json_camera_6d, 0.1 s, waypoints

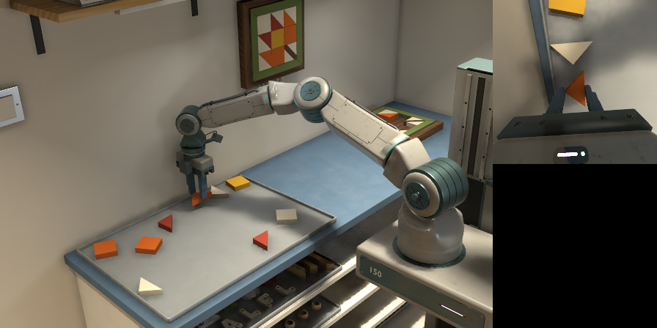R -141 81 1809, 5 90 44, 72 27 -64, 38. Base. Camera 918, -5 -90 -44
{"arm": {"position": [-0.141, 0.081, 1.809], "rotation": [0.693, -0.350, 0.631, 0.719, 0.273, -0.639], "gripper": 0.038}, "base": [0.000, 0.000, 0.000]}

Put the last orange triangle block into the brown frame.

{"arm": {"position": [-0.083, 0.043, 1.813], "rotation": [0.701, -0.344, 0.625, 0.712, 0.281, -0.644], "gripper": 0.034}, "base": [0.001, 0.000, 0.000]}
